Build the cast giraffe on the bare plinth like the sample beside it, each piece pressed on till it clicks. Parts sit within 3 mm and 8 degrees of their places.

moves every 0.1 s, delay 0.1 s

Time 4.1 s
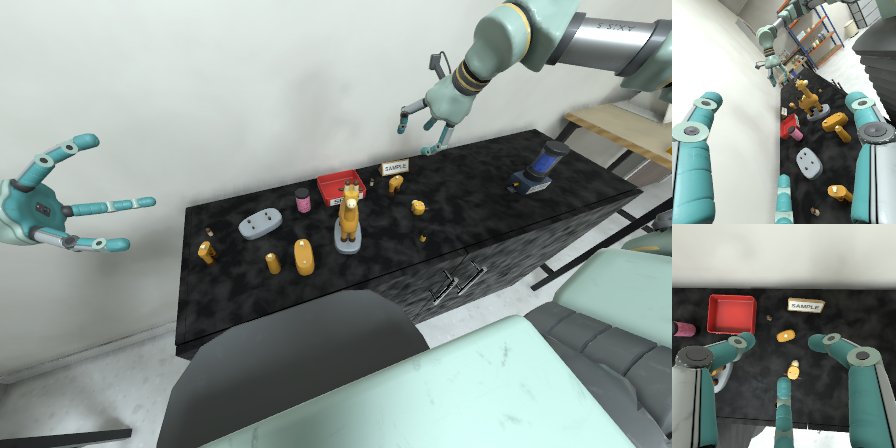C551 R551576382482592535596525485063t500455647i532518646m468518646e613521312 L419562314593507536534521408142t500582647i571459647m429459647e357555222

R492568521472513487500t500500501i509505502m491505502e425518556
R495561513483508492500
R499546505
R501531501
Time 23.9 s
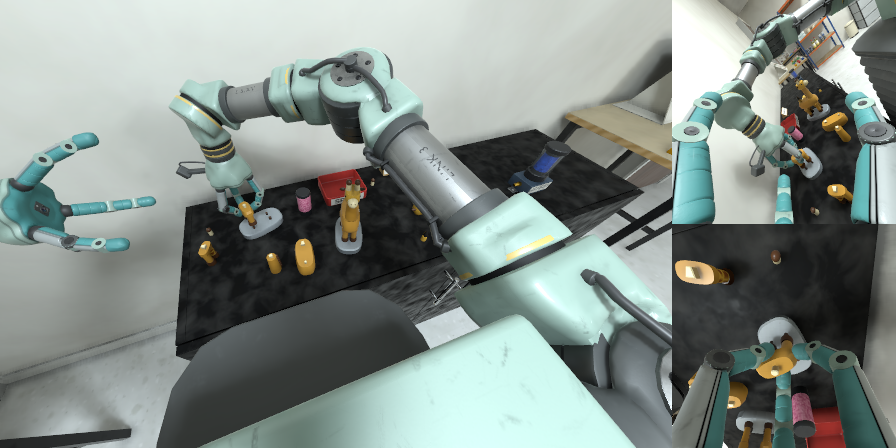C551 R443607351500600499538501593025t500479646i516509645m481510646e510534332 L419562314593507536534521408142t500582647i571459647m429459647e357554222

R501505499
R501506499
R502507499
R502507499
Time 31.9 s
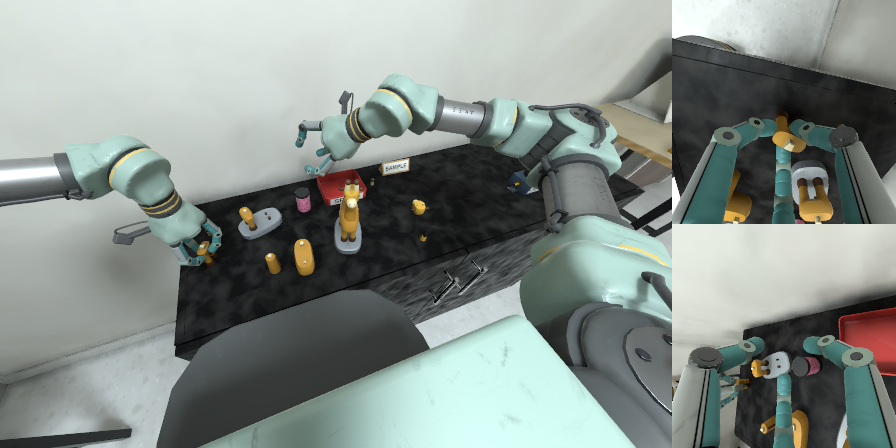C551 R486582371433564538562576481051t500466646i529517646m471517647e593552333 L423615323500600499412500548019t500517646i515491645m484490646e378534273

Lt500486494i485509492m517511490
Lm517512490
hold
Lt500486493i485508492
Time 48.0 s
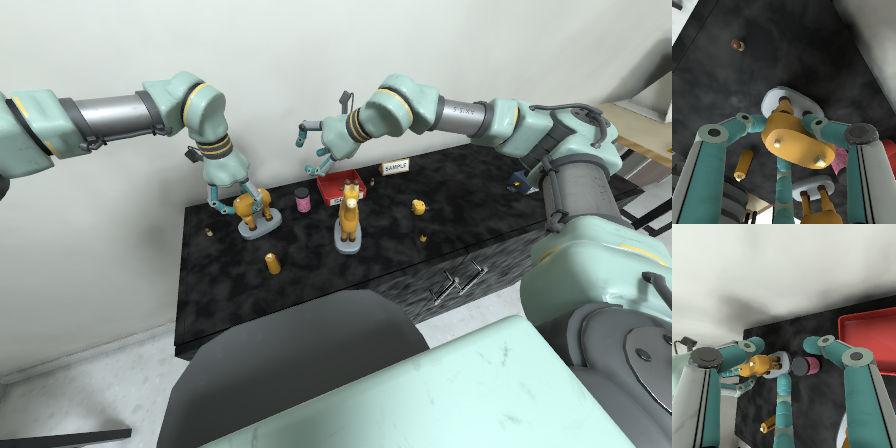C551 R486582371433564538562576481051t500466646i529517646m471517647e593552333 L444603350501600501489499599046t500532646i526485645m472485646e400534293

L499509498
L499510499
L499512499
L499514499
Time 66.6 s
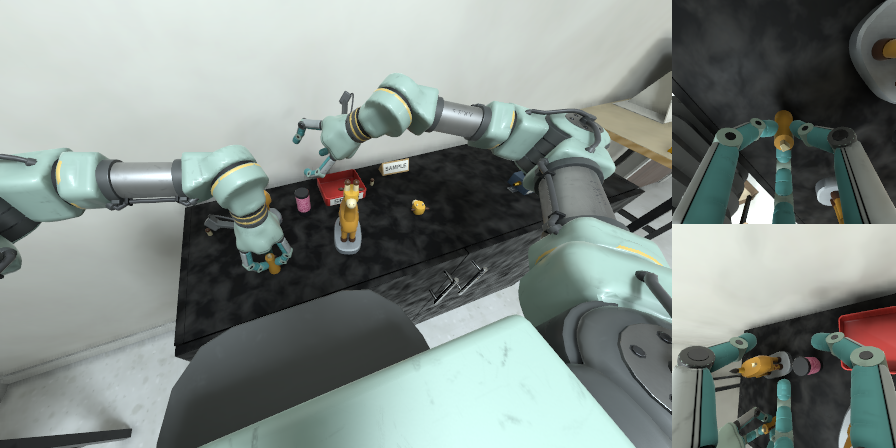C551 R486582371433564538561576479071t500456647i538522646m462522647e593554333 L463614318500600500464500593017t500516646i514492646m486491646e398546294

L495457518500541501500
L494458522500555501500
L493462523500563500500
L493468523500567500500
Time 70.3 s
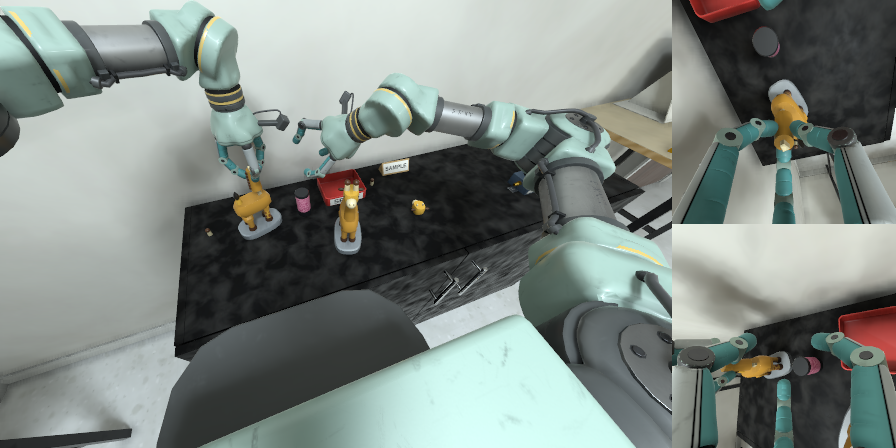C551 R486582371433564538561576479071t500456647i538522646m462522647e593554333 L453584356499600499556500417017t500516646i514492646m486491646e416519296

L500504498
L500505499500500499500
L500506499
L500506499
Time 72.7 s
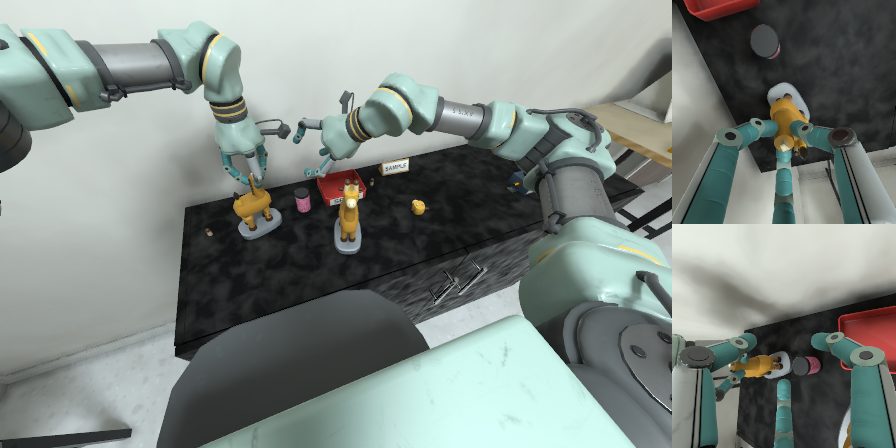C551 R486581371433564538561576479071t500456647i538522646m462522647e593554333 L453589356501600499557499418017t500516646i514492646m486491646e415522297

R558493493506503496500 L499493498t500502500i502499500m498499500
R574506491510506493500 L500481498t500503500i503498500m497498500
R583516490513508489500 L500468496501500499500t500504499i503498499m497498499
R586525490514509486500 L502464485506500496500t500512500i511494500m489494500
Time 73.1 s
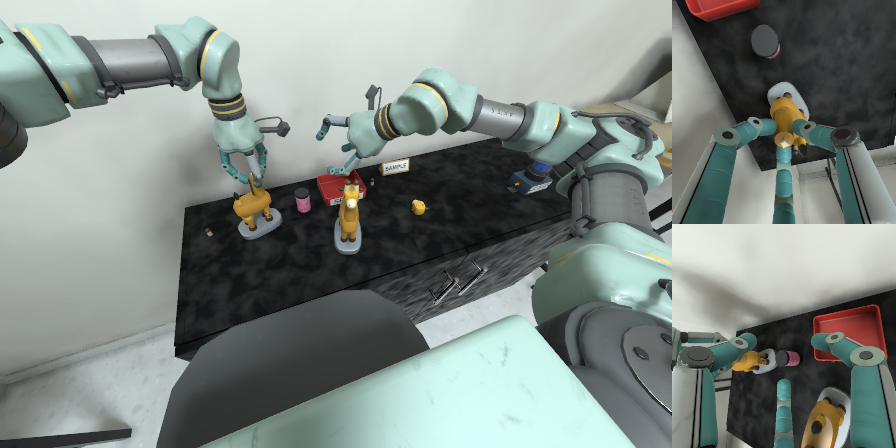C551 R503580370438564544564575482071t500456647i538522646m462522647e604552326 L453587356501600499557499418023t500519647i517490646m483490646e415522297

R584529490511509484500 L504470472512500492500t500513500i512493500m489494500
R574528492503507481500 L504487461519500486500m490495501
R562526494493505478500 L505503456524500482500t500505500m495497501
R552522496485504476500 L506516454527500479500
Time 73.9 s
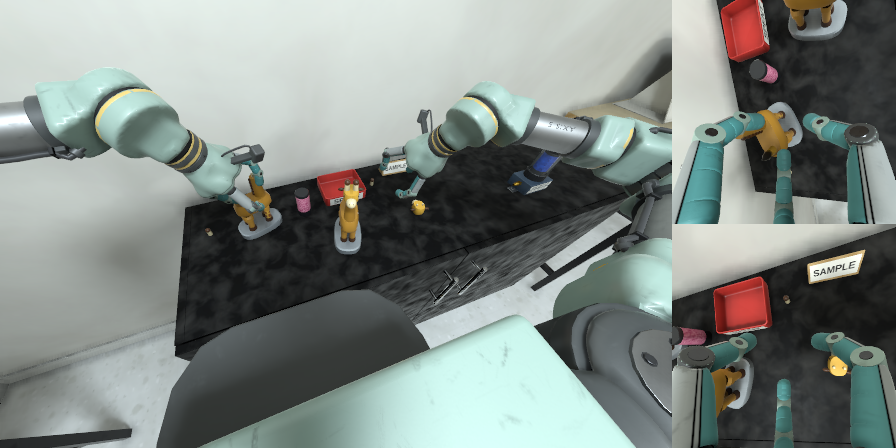C551 R543596367475588539587539469071t500456647i538522646m462522647e621550311 L456588338529587540560516422050t500533646i529483646m472483647e383528277

R548529496464500476500 L511523463513501488500
R544531496471500483500 L507513477
R533528497482500490500
R521524497 L502501495501501499500
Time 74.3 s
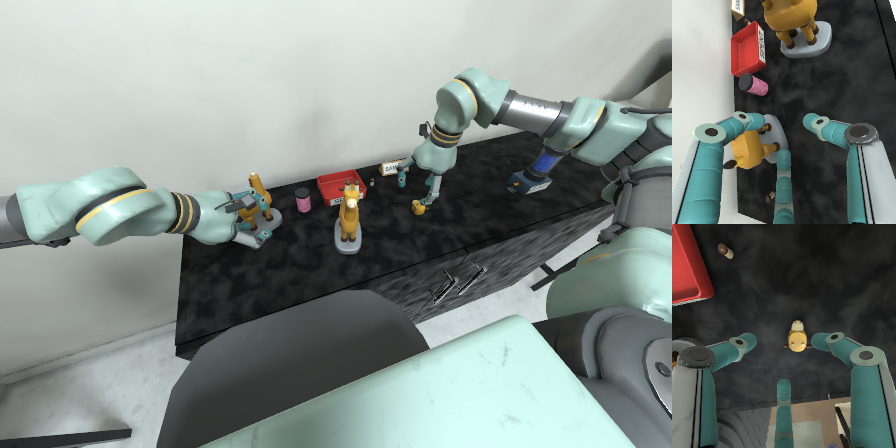C551 R558606366497600506592505461071t500456647i538522646m462522647e615547317 L459595328540575552562520424050t500533646i529483646m472483647e373542268

R510517498
R503511498
R500506499500500499500
R499503499
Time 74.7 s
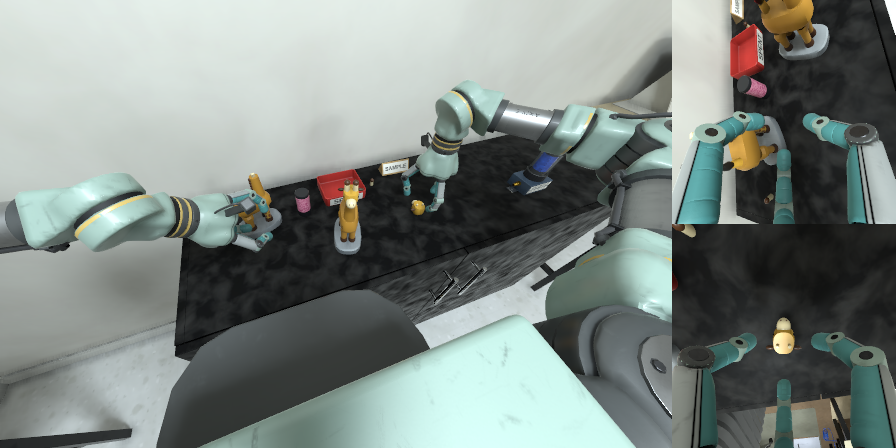C551 R562612365499600500592501460071t500456647i538522646m462522647e614549318 L460595327541575552561520423050t500533646i529483646m472483647e372543268

hold
hold
R500499499
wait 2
R500507499t500506500i495497500m505497500
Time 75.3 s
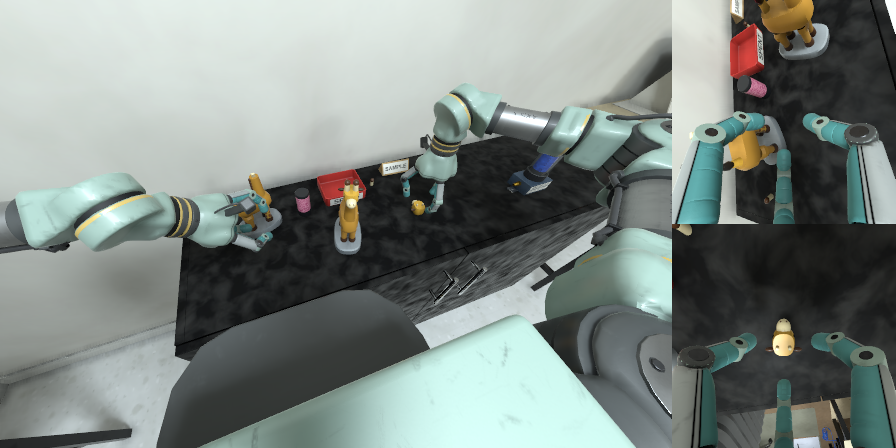C551 R562613365500600500592500461071t500456647i538522646m462522647e614549318 L460595327541575552561520423050t500533646i529483646m472483647e372543268

R500516499t500509500i493496500m507496500
R500522500t500505499i494497499m506496499
R499523499t500502500i498499500m502499500
R499519500t500505500i496498500m505497500
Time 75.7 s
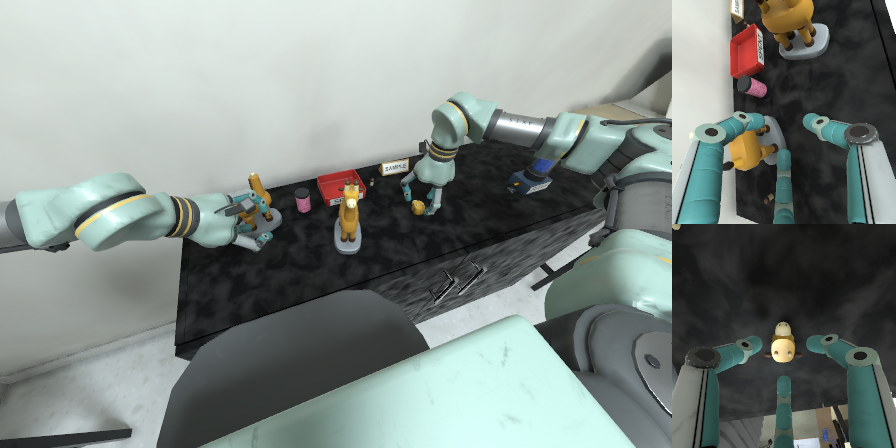C551 R562617366500600500592500461058t500463646i532518646m468518646e614551318 L460595327541575552561520423050t500533646i529483646m472483647e372543268

R499515499t500504500m504498500
Rt500505500
Rt500503499i497498499m504498499
Rt500509498i490494497m511494497
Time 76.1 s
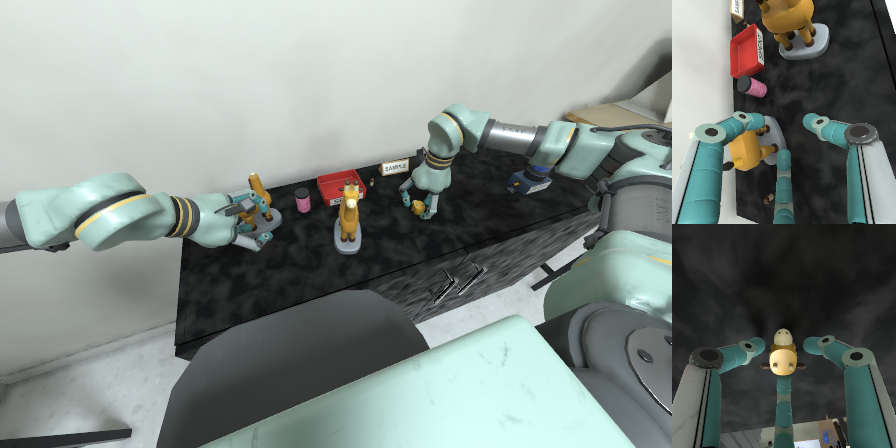C551 R562622366500600500592500460050t500468646i529517646m472516646e614553319 L460595327541575552561520423050t500533646i529483646m472483647e372543268

Rt500502499i497498499m503498499
Rt500506499i492495498m508496498
Rt500496502i504502502m495503502
Rt500501502i500500502m500500502
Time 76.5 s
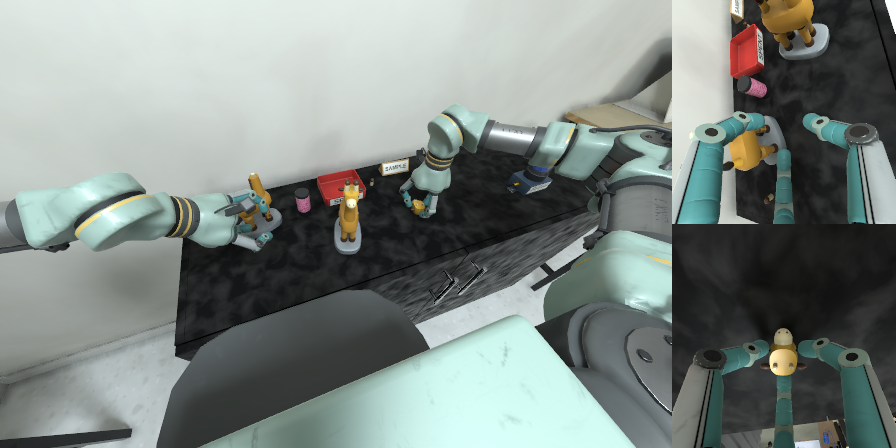C551 R562622366500600500592500461036t500473645i522513644m479513645e614553319 L460595327541575552561520423050t500533646i529483646m472483647e372543268

Rt500508501i494497502m501499502
hold
Rt500506500i496498500m504497500
Rt500502499i498498499m502499499
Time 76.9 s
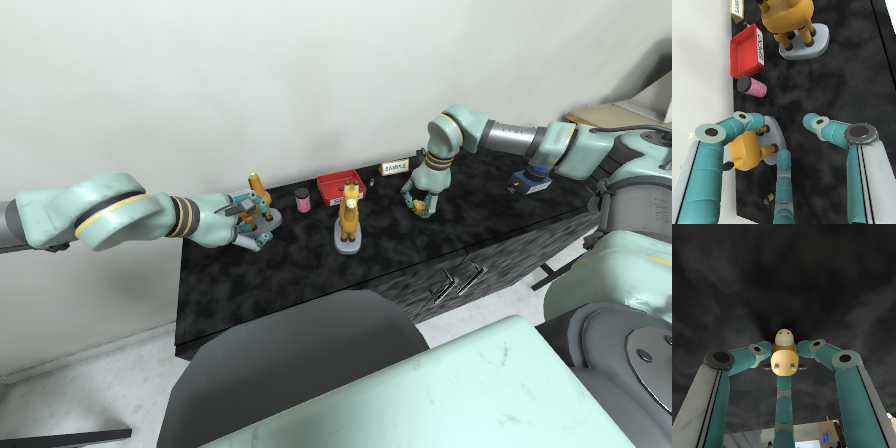C551 R562622366500600500592500461033t500477647i521513648m478513647e614553319 L460595327541575552561520423050t500533646i529483646m472483647e372543268

Rt500507497i491493495m509494496
Rt500513494i483489491m516491492
Rt500512495i485490493m514492494
Ri486491493
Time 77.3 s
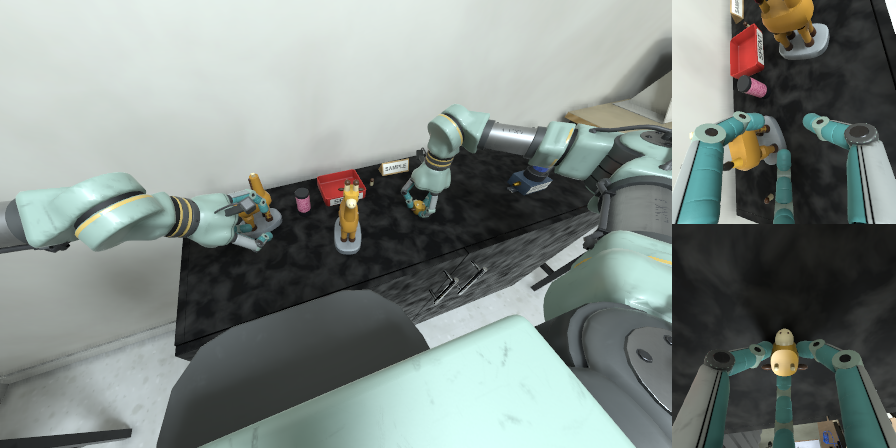C551 R562622366500600500592500461030t500478647i520512647m479512646e614553319 L460595327541575552561520423050t500533646i529483646m472483647e372543268

Rm513493494
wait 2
R491489498502501501500
R480478498505502503500
R461465499514505509500
R445457502523509516500
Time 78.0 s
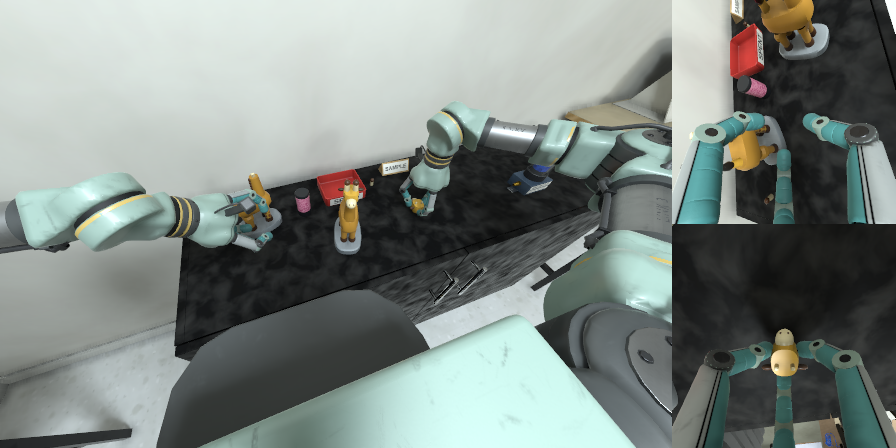C551 R559619366499600503591502460030t500478647i520512647m479512646e613553319 L460595327541575552561520423050t500533646i529483646m472483647e372543268

R434454505530513525500
R429454508533516534500t500512495i485490493m514492494
R426456511530518541500t500514494i483489491m516491492
R422456513524519547500t500515493i481488490m518490491
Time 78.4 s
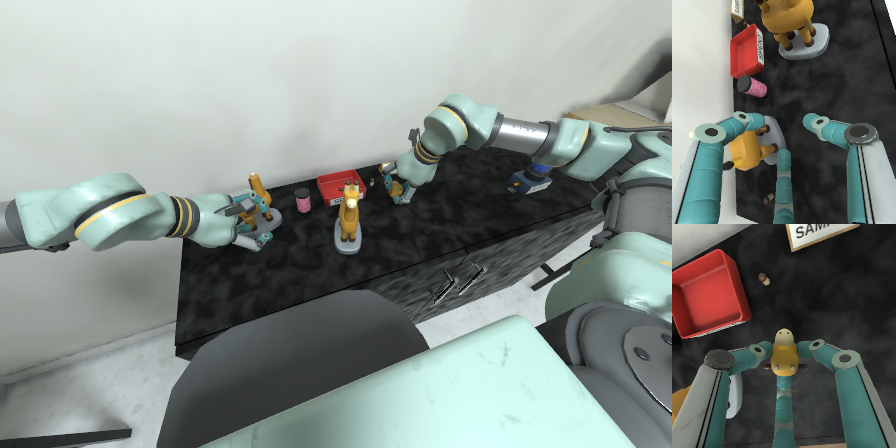C551 R540607369478592533581536454030t500478647i520512647m480512646e615553317 L460595327541575552561520423050t500533646i529483646m472483647e372543268

R418456512512519547500t500516493m519490491e485518513
R415455509500519544500i481487490
R412455502485519534500
R411456496473519523500 L499499499
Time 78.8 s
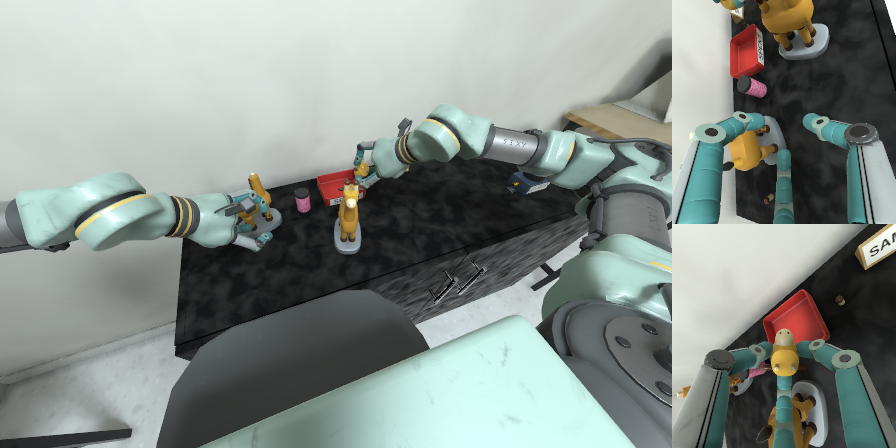C551 R515593373449569551546572448030t500478646i520512647m480512646e613558319 L460595327541575552561520423050t500533646i529483646m472483647e372543268

R411457486463520508500
R412458478457521494500e385450556
R415460471457521480500t500511495i486491493m512493494
R419463467460520471500
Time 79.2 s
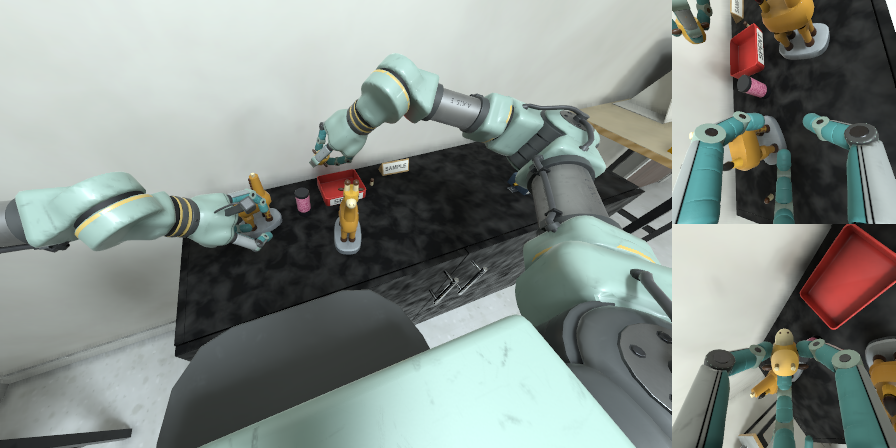C551 R489582370451580535525551418030t500478646i521512647m480512646e590554335 L460595327541575552561520423050t500533646i529483646m472483647e372543268

R424468468468518468500
R429473471476515469500
R435479475482513472500
R442489480488509478500
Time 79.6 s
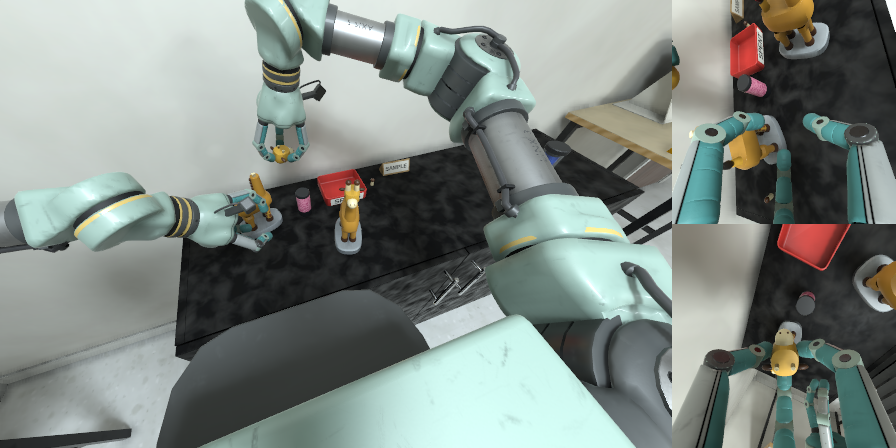C551 R468574361484598510519513403030t500478646i521512647m480512646e550532342 L460595327541575552561520423050t500533646i529483646m472483647e372542268

R451499486493507485500
R467508491
R482512496
R494512498
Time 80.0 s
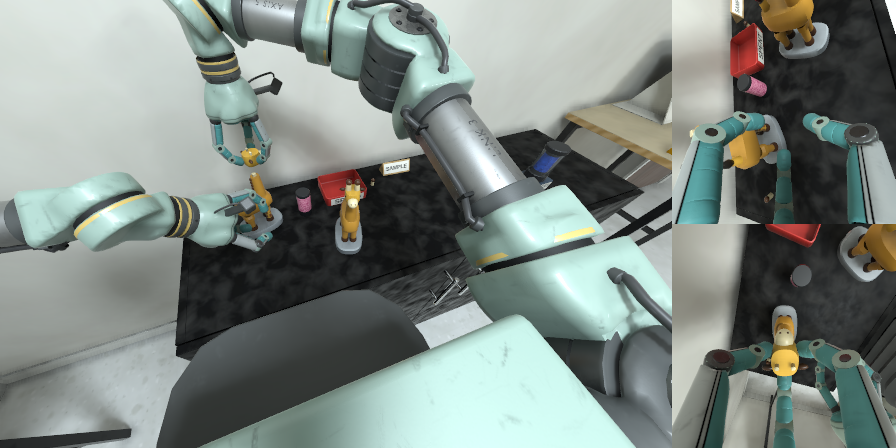C551 R454574357501600502513502401030t500478646i521512647m480512646e522524335 L460595327541575552561520423050t500533646i529483646m472483647e373542268

R500510499500500500500
hold
R501503499
hold
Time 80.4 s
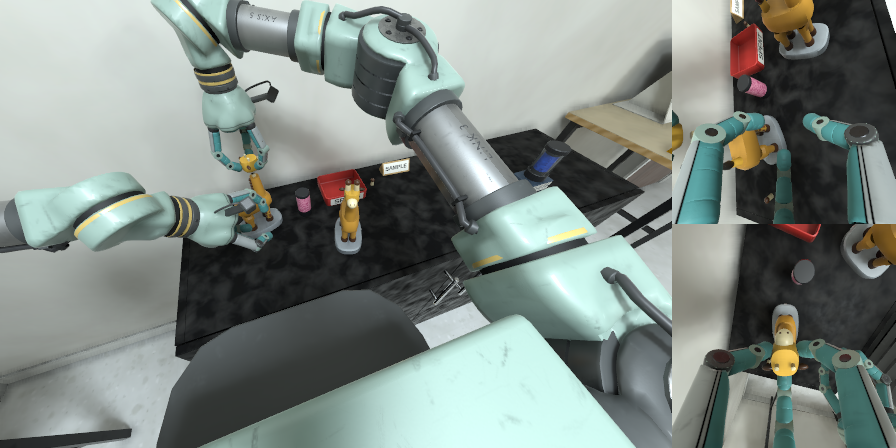C551 R453577357501600502513502401030t500478646i521512647m480512646e519526334 L460595327541575552561520423050t500533646i529483646m472483647e372542268

hold
hold
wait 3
R504498500
hold
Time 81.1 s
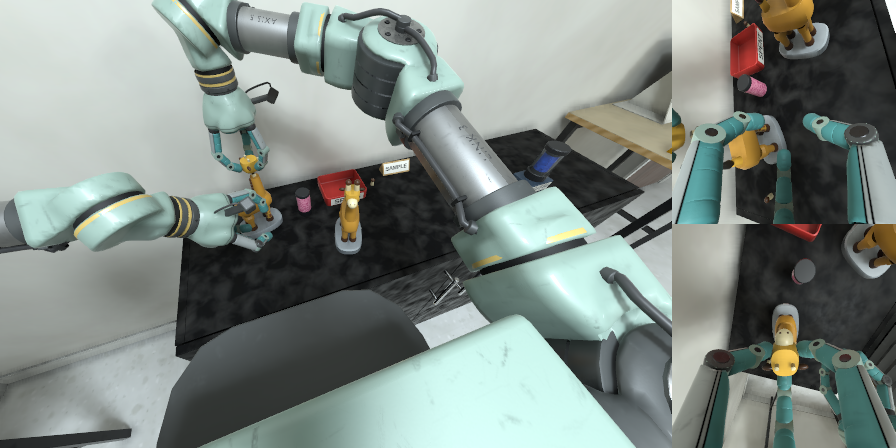C551 R453577357501600502513502401030t500478646i521512647m480512646e519527334 L460595327541575552561520423050t500533646i529483646m472483647e372543268

Ri485491493m512492495
R503499499
hold
hold
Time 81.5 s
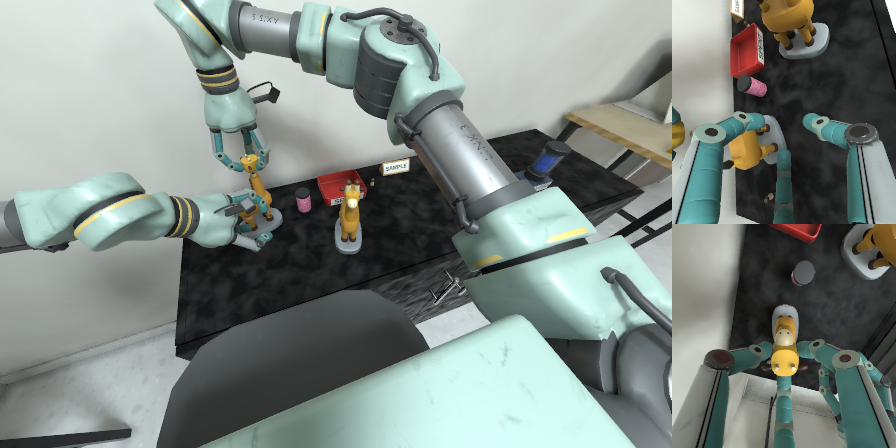C551 R454577357501600502513502401030t500478646i520512647m479512646e520526335 L460595327541575552561520423050t500533646i529483646m472483647e372543268

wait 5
R501500498499500500500
R500502497
R500504497
R501505498499501500500
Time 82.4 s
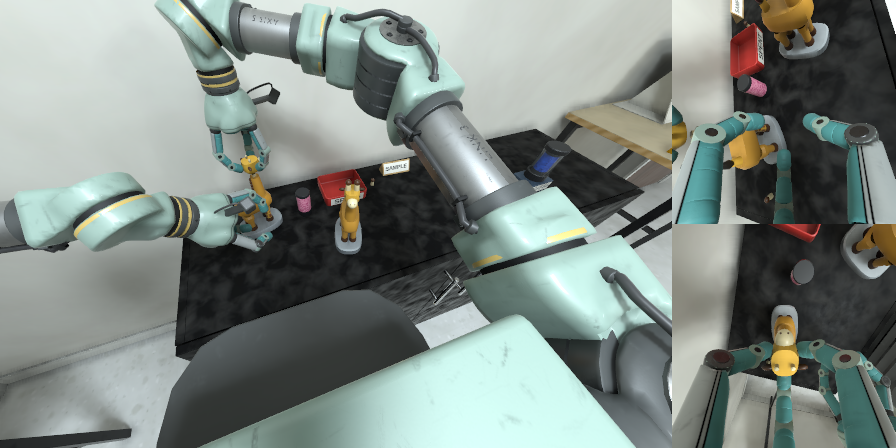C551 R453578357501600501513501401030t500478646i520512647m479512646e520527335 L460595327541575552561520423050t500533646i529483646m472483647e372543268

R501506499
R502506499
R502507499500500500500
R502507499
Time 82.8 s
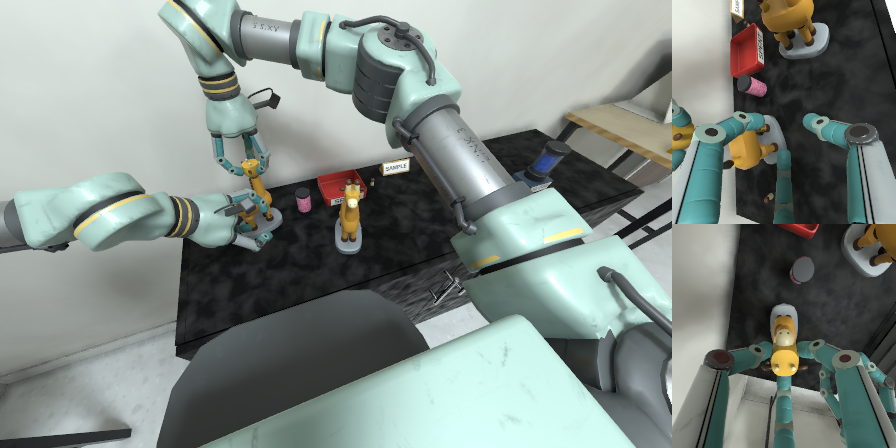C551 R453580357501600500512500401030t500478646i520512647m479512646e520528335 L460595327541575552561520423050t500533646i529483646m472483647e372543268

R502507499
R502507499i486489493m513493494
R501507499
R501509499t501513495i484488492m515492493
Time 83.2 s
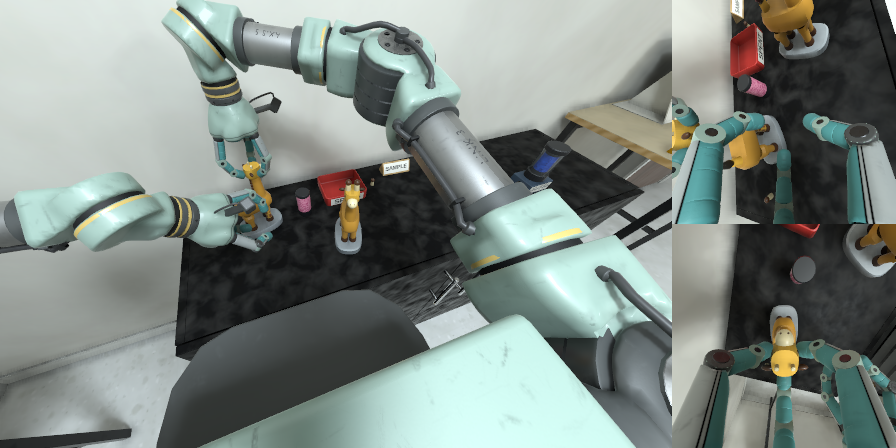C551 R453581357501600501512500401030t500478646i520512647m480512646e520529336 L460595327541575552561520423050t500533646i529483646m472483647e372543268

R501510499t501514494i482488490m516491492
R501512499t501516493i480487489m518491491
R502514499i481487490
R502515500i480489490m518490491
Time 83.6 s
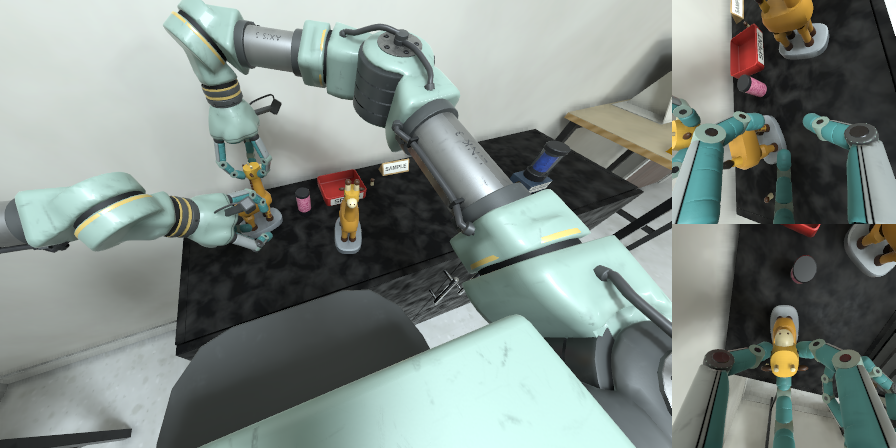C551 R453582357501600501512501401029t500478646i520512646m480511645e520530336 L460595327541575552561520424050t500533646i529483646m472483647e372543268

R501499500
hold
hold
hold
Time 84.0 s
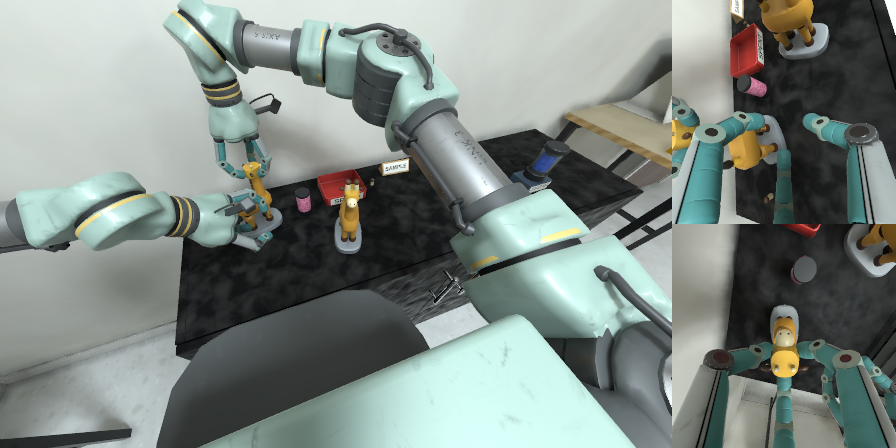C551 R453582357501600501512500401030t500478646i520512646m480512645e519530336 L460595327541575552561520423050t500533646i529483646m472483647e372543268

hold
hold
R502499499t500509497i488492495m511493495
R502497499t500502499i498499499m502499499
R502495499t500499500i501501500m499501500
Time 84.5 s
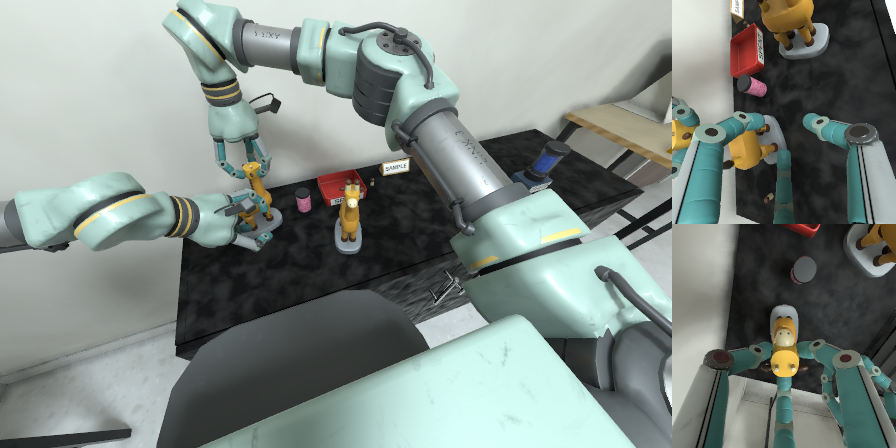C551 R453582357501600500512500401030t500478646i520512646m480512646e520529336 L460595327541575552561520423050t500533646i529483646m472483647e372543268

R501493499t500498500i502501500m498501500
R502483499t500497500i503501500m497502500
R504473500500501501500t500493500i505502500m495503500
R517470506502503507500t500492500i506503500m493504500
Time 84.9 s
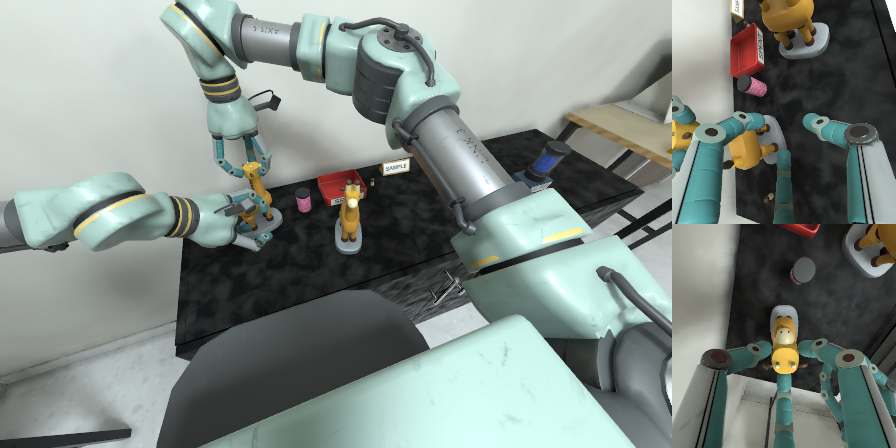C551 R453580357502600500512500401037t500475646i523514647m477514646e520528335 L460595327541575552561520423050t500533646i529483646m472483647e372542267

R532475513505506514500t500493500m495503500
R546488519509510524500
R553499522512514532500
R557509523514519539500
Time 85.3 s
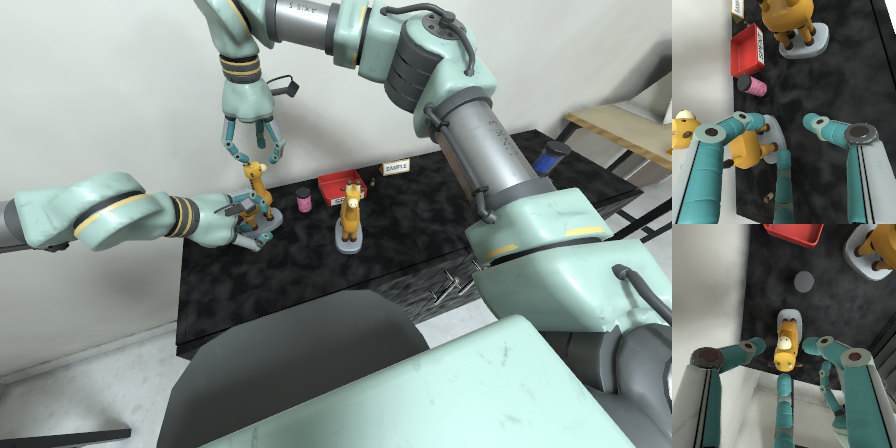C551 R461573361488599506506507400050t500467646i528517647m471517646e532526338 L460595327541574552561520423050t500533646i529483646m472483647e373542268

R558514523515523544500e622580506
R561520523513528546500
R565525525511532547500m500500501
R571529528503536539500
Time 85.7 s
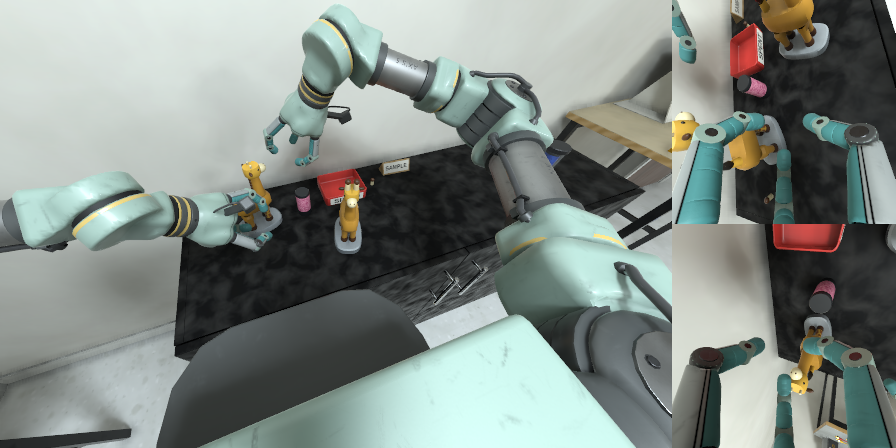C551 R476577369452583527477518404050t500467646i529517647m471517646e567545342 L460594327541575552561520423050t500533646i529483646m472483647e372542267

R575533531493540528500
R574535533482541512500
R568536533472540497500
R561534533465537485500
